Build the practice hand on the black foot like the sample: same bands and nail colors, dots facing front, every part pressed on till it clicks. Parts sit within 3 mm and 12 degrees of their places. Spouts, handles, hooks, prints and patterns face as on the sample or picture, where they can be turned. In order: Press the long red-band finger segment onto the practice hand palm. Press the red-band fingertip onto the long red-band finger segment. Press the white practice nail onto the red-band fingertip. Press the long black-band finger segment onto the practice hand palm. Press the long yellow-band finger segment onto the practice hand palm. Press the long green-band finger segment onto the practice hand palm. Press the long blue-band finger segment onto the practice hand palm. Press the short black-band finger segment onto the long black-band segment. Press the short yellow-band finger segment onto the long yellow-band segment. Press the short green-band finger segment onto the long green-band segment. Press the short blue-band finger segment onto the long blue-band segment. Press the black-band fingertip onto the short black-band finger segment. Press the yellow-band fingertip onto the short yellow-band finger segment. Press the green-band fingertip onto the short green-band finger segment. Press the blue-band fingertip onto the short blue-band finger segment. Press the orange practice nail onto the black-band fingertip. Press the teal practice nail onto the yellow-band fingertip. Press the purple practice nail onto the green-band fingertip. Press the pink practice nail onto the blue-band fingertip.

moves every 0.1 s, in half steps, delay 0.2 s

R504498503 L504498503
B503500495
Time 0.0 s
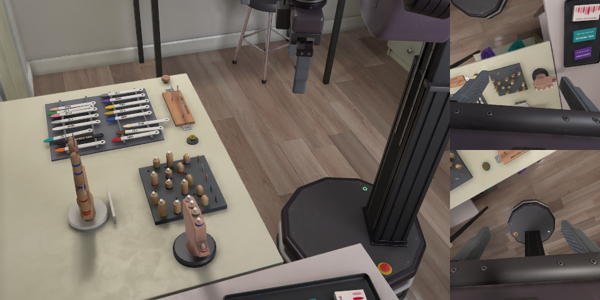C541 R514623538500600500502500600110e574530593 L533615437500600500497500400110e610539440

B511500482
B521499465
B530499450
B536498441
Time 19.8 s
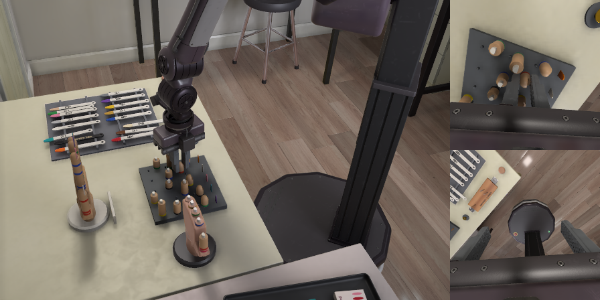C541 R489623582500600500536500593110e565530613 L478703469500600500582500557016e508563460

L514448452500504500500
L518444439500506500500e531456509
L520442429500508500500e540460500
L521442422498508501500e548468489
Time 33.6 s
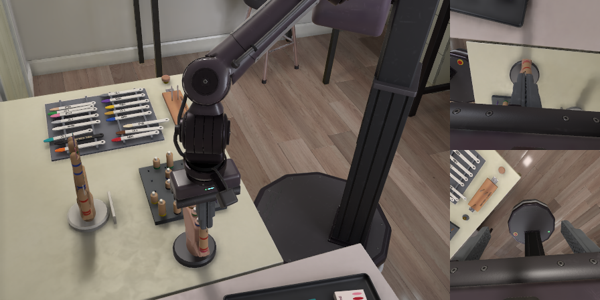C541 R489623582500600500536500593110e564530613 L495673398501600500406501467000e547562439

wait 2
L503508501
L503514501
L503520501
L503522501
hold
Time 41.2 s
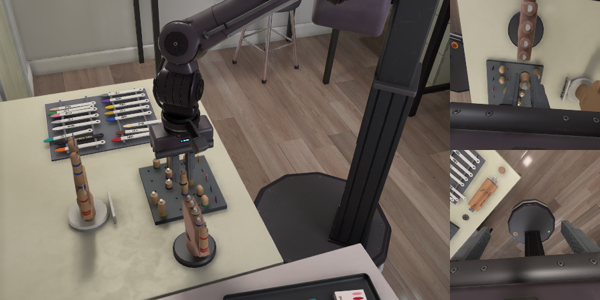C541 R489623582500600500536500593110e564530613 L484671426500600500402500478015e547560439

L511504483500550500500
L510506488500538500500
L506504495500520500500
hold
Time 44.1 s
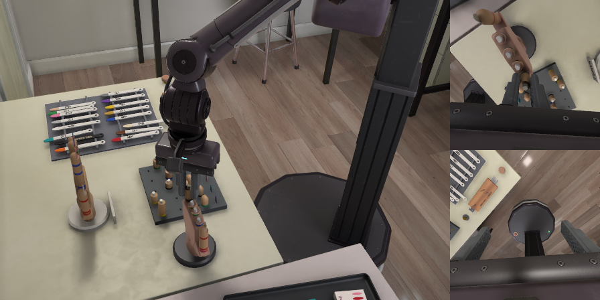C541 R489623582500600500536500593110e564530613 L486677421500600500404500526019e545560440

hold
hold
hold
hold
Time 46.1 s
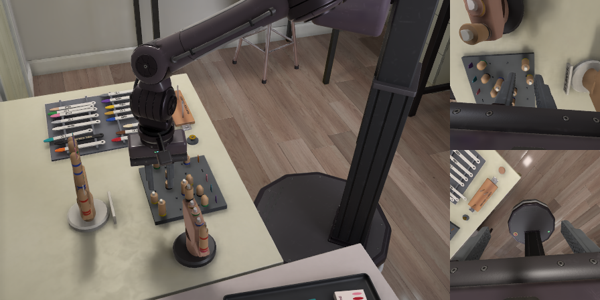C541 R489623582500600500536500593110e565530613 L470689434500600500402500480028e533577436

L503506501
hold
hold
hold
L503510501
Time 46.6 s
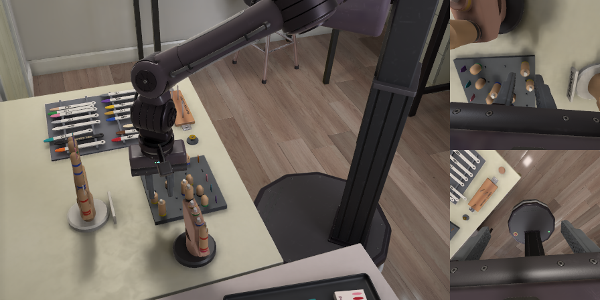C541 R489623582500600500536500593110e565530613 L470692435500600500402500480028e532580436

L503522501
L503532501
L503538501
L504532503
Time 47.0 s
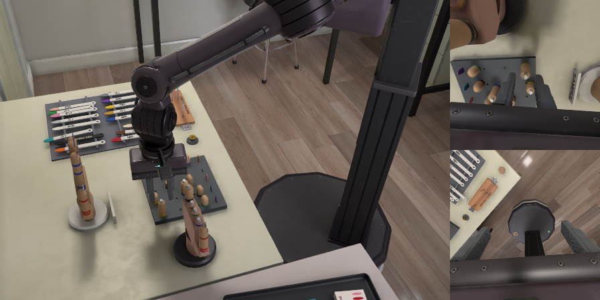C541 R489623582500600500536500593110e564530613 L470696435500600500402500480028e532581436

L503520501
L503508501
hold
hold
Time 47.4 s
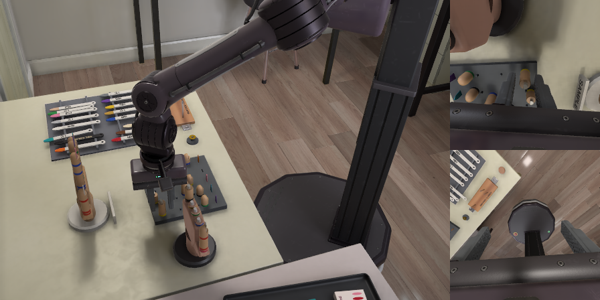C541 R489623582500600500536500593110e565530613 L470703435500600500402500480028e530587436

L503498501500500500472
hold
hold
hold
hold
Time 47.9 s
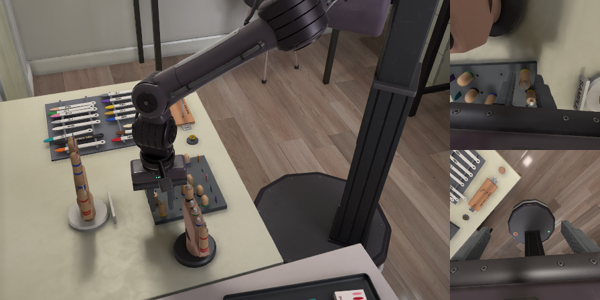C541 R489623582500600500536500593110e565530613 L470703435501600500402501480027e530587436

hold
hold
hold
L503474501
L503450501
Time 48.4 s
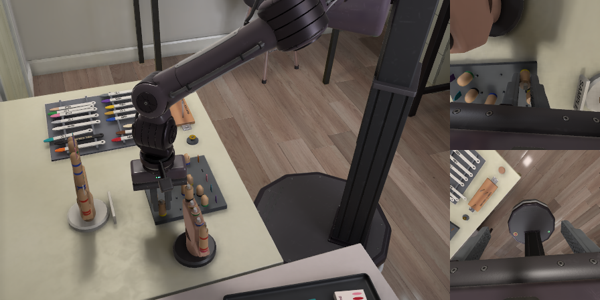C541 R489623582500600500536500593110e565530613 L470703435501600500402501480015e530587436

L504432503
L504420503
L503412501
L506410499
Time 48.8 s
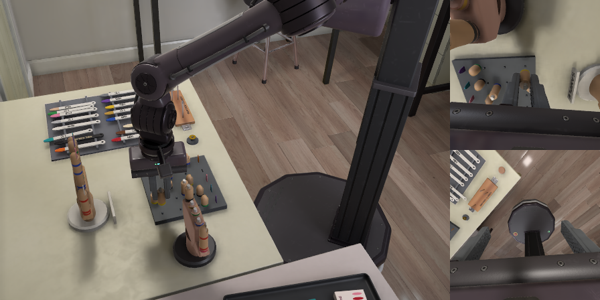C541 R489623582500600500536500593110e565530613 L470689435500600500402500480015e533577436

L516412487500498500500
L530416471
L544428459500498500500
L550442452500498500500
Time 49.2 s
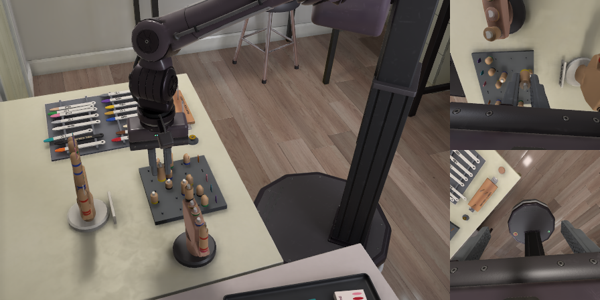C541 R489623582500600500536500593110e564530613 L473670431500600500402500479015e540565438

L552464449500496500500
L551486451
L543508458500498500500
L535520467
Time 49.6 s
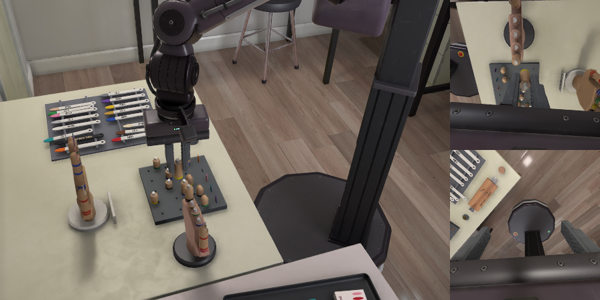C541 R489623582500600500536500593110e564530613 L484662420500600500403500476015e550558440

L520524481
L509522495
L504514503
hold
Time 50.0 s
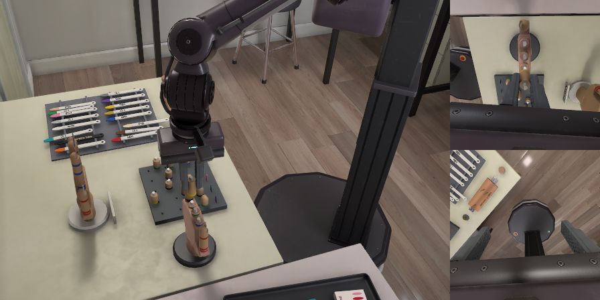C541 R489623582500600500536500593110e564530613 L488666415500600500403500476015e551558440

L503498501
hold
L503500501
L503508501500498500500
L503516501500496500500
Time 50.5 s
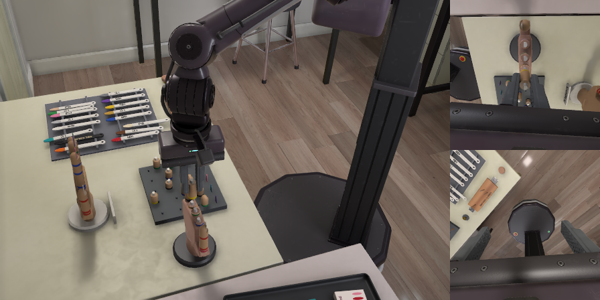C541 R489623582500600500536500593110e564530613 L488668415500600500403500476015e550559439

L503518501
L503516501
L504516503
L503518501
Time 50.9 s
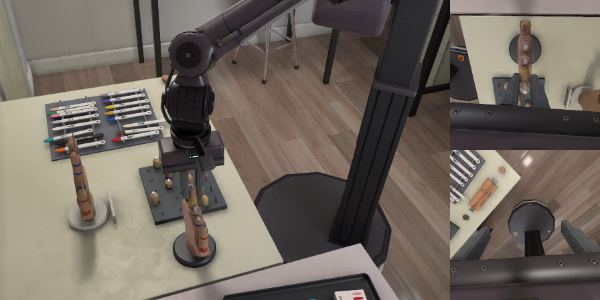C541 R489623582500600500536500593110e564530613 L488672415500600500403500474015e549561438

L503520501
L503526501
L503528501
hold
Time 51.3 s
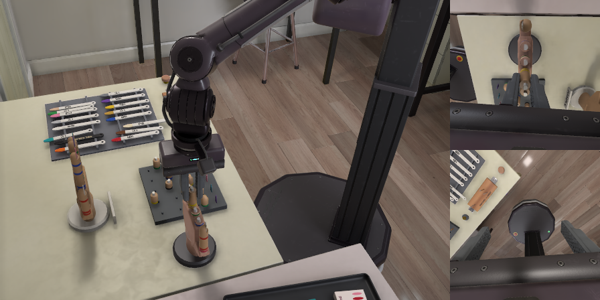C541 R490623583500600500536500593110e564530613 L488673415499600499403499474015e549562438

hold
hold
L503510501
L503498501
L503494501500500500500
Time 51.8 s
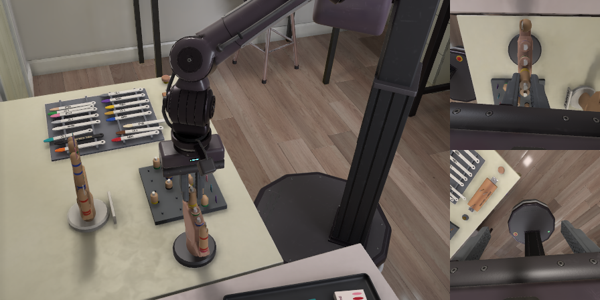C541 R490623583500600500536500593110e564530612 L488673415500600500403500474015e548562438

hold
hold
hold
L503494501500500500513
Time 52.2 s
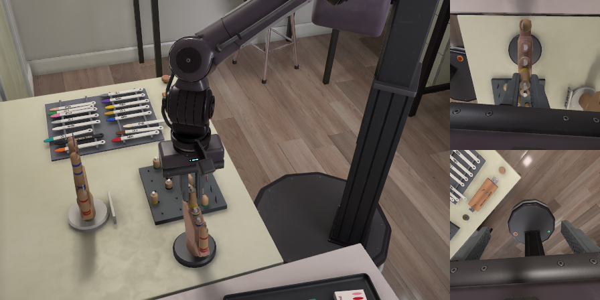C541 R489623582500600500536500593110e564530613 L488673415500600500403500474015e549562438

hold
hold
hold
hold
hold
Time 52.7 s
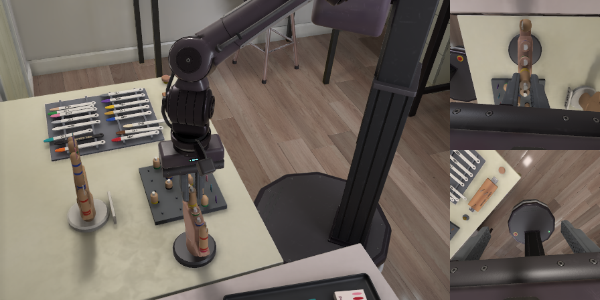C541 R489623582500600500536500593110e564530613 L488672415500600500403500474028e549561438

hold
hold
hold
L504478503
L503458505
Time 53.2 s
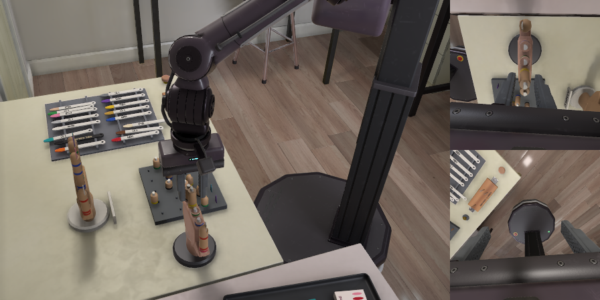C541 R489623582500600500536500593110e564530613 L488672415500600500403500474028e549562438

L497458517
L494472532500502500495
L489490548
L484504560500504500500
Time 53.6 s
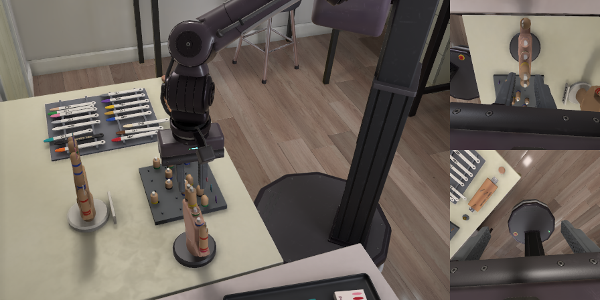C541 R489623582500600500536500593110e564530613 L488665418500600500403500474028e551558440

L480518571500504500500
L478526576500504500500
L478534581500506500500
L479540582500506500500
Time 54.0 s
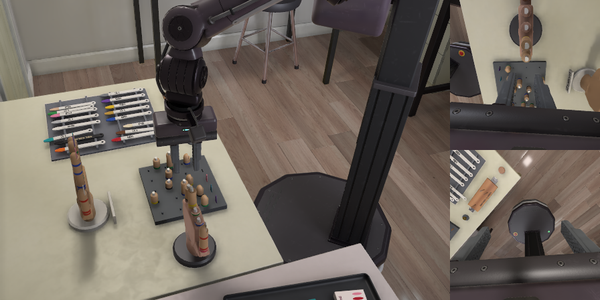C541 R489623582500600500536500593110e564530613 L483668432500600500403500477023e548561439

L477544583501506502500
L477544583501504502500
L478546581500504500500
L479544578500506500500
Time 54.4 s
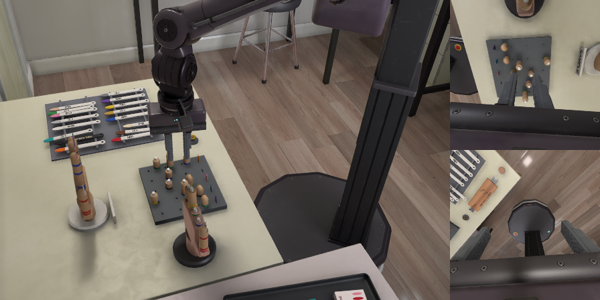C541 R489623582500600500536500593110e564530613 L478677450500600500402500481023e540570436

L481542573
L483538563500504500500
L486530552
L491524540500502500500
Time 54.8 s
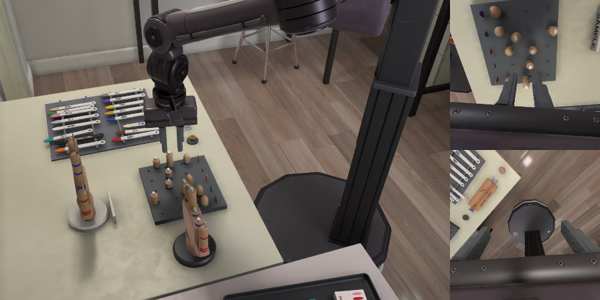C541 R489623582500600500536500593110e564530613 L474686465500600500401500484023e532582435

L497512521
hold
hold
L503510501
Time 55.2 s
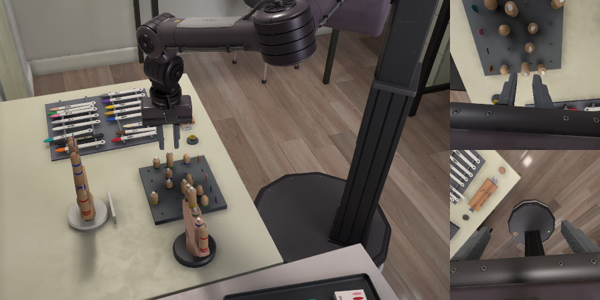C541 R489623582500600500536500593110e565530613 L471692473501600500401501486023e528595436

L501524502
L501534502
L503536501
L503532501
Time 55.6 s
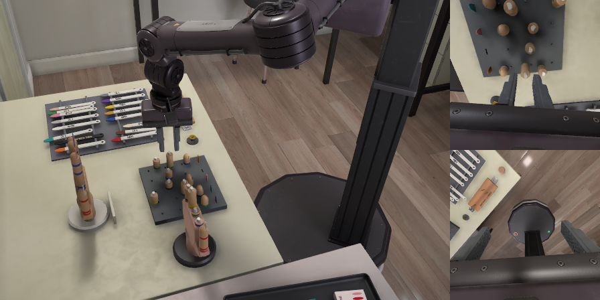C541 R489623582500600500536500593110e564530613 L471695474501600500401501486023e527598436

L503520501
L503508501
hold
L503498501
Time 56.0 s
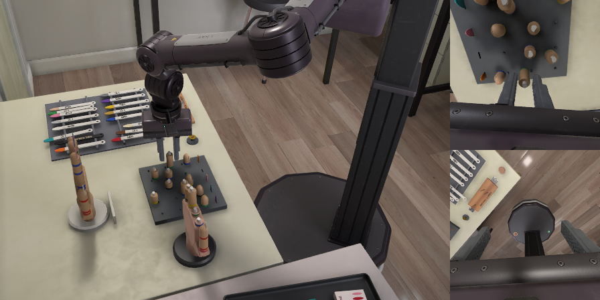C541 R489623582500600500536500593110e565530613 L471702474501600500401501486023e526601437

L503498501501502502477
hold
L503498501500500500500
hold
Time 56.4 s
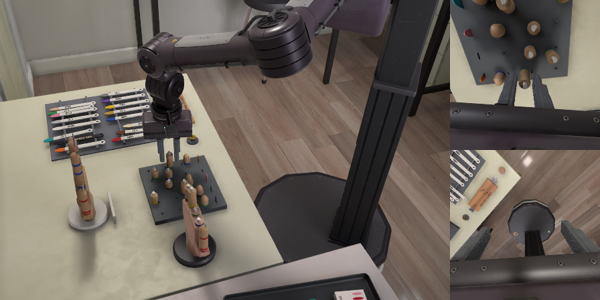C541 R489623582500600500536500593110e565530613 L471702473500600500401500487023e526600437

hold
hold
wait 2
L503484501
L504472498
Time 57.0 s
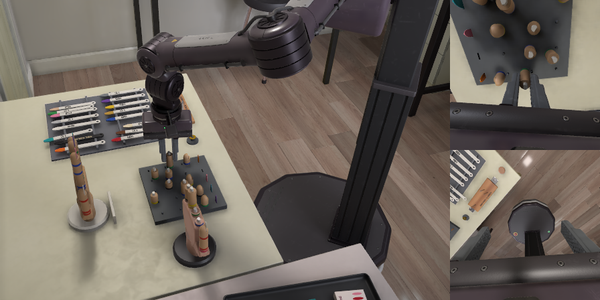C541 R489623582500600500536500593110e564530613 L471702474500600500401500486015e526601437

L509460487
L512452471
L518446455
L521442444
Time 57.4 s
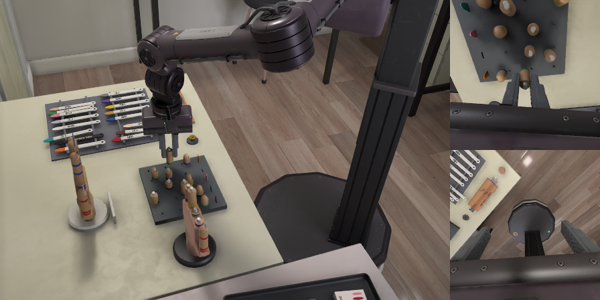C541 R489623582500600500536500593110e565530613 L471695471500600500401500487015e528592436

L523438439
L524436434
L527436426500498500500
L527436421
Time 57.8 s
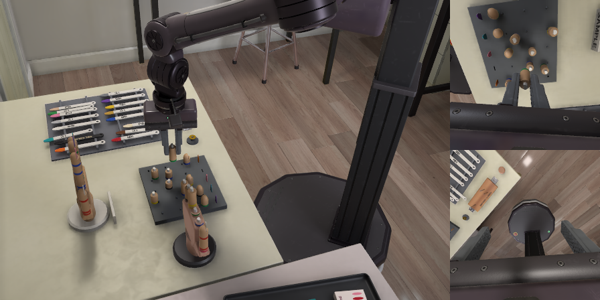C541 R489623582500600500536500593110e564530613 L475683459500600500401500486015e537572437

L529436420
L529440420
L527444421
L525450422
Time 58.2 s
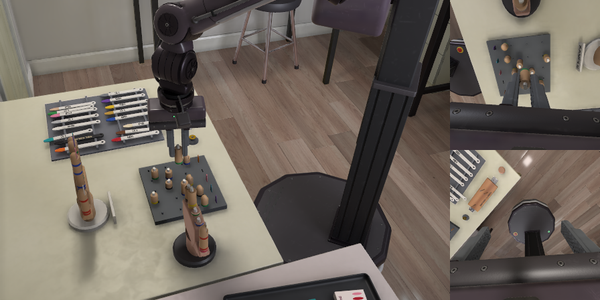C541 R489623582500600500536500593110e564530613 L481669441500600500401500486015e547559440

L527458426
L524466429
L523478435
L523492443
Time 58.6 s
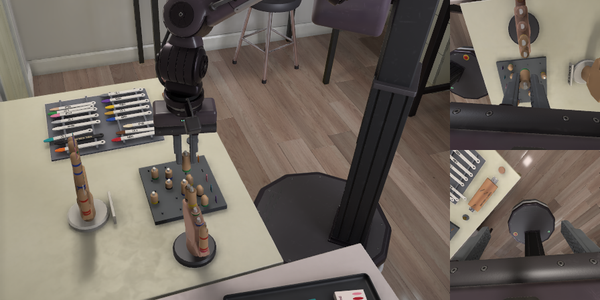C541 R489623582500600500536500593110e564530613 L486659423500600500401500486015e552554443

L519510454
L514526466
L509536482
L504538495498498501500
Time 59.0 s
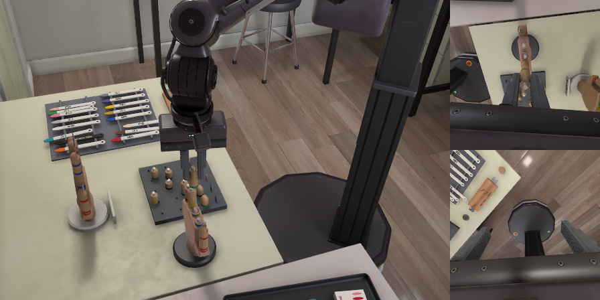C541 R489623582500600500536500593110e564530613 L490659412500600500401500486015e551555442

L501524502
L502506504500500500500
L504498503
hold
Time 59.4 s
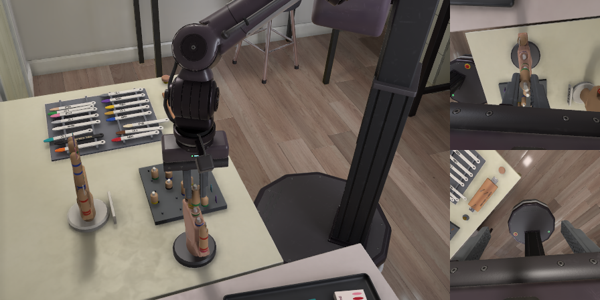C541 R489623582500600500536500593110e564530613 L490666410500600500401500485015e550558440

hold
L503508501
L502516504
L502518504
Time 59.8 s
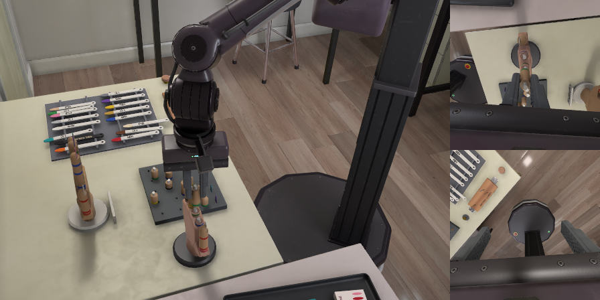C541 R489623582500600500536500593110e564530613 L490666410500600500401500485015e550558440

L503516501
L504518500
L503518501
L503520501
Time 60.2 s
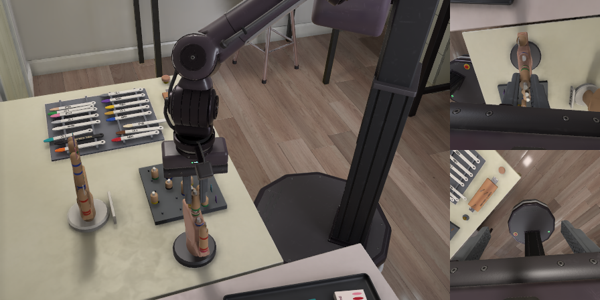C541 R489623582500600500536500593110e564530613 L490670410500600500401500485015e549560439

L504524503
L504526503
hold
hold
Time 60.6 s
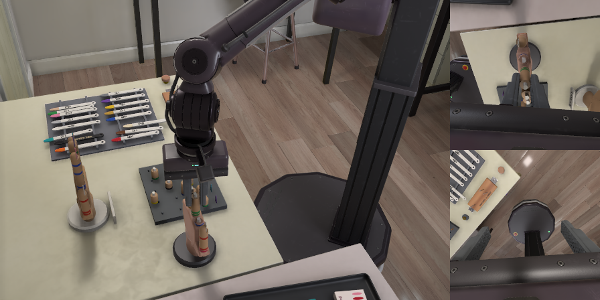C541 R490623583500600500536500593110e564530612 L490671410499600499401499485015e548561439

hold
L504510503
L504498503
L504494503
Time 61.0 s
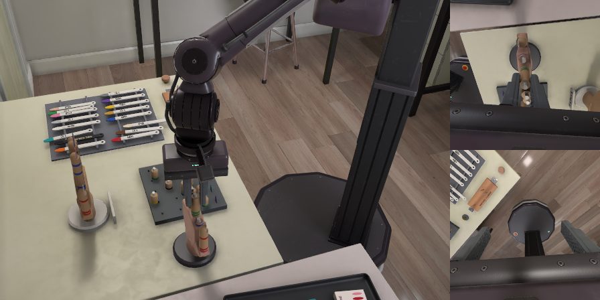C541 R490623583500600500536500593110e564530612 L490671410500600499401500485015e548561439

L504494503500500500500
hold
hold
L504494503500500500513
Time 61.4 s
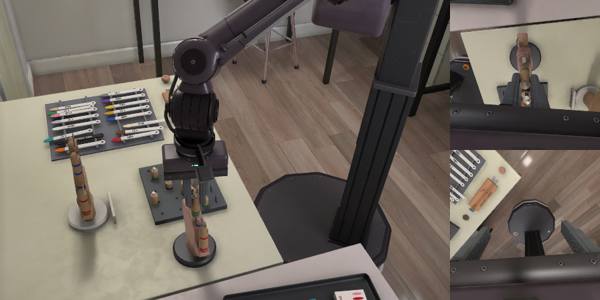C541 R489623582500600500536500593110e564530613 L490671410500600500401500485015e549560439

hold
hold
hold
hold
hold
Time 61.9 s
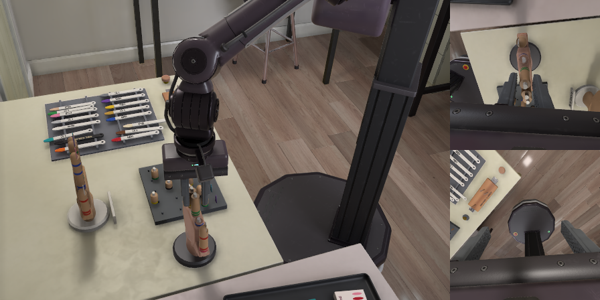C541 R489623582500600500536500593110e565530613 L490671410500600500401500485029e549560439

hold
hold
L503498501
hold
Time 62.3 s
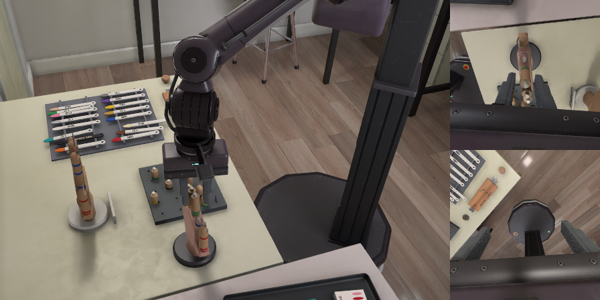C541 R489623582500600500536500593110e564530613 L490671410500600500401500485028e549560439

hold
L503478501
L502460504
L501458515500496500500
L497466529500492500496
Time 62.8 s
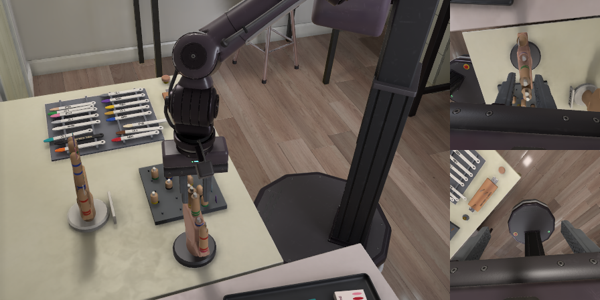C541 R489623582500600500536500593110e564530613 L490666410500600500401500485028e550558440

L494480541500488500500
L491496552500488500500
L490516559500486500500
L489532562500484500500
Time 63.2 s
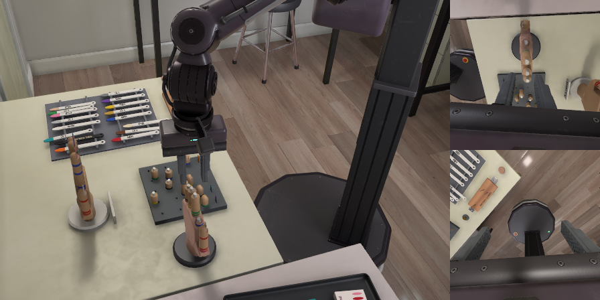C541 R489623582500600500536500593110e564530613 L489662419500600499403500477028e552556441

L488546565500482500500
L487556567500482500500
L487562567501484502500
L488566565501484502500
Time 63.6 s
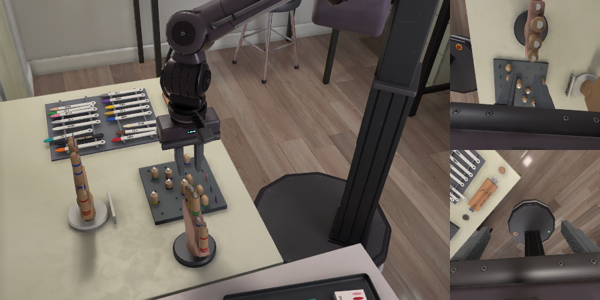C541 R489623582500600500536500593110e564530613 L485672433501600499407500464024e549562438

L491566561500484500500
L492560556500486500500
L494550546500488500500
L495540534500492500500
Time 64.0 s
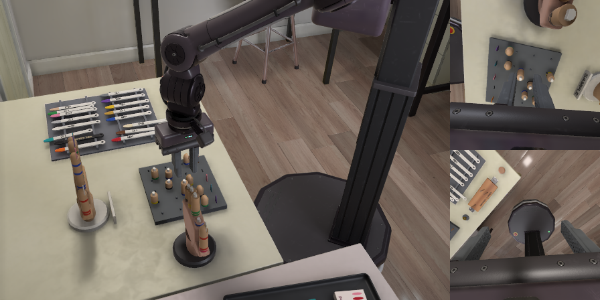C541 R489623582500600500536500593110e564530613 L483687446500600500412500453024e542572435

L498522519500496500500
hold
hold
hold
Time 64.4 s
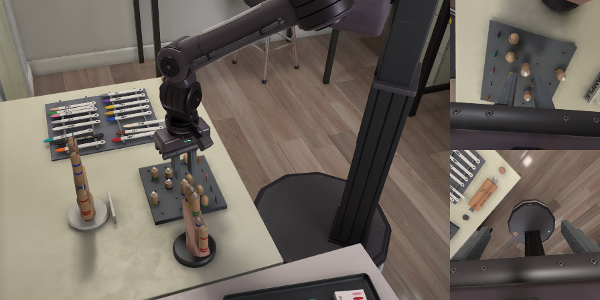C541 R489623582500600500536500593110e564530613 L482693451501600500414501450024e538577435

hold
L503510501501496502500
L503524501501494502500
L503534501500496500500
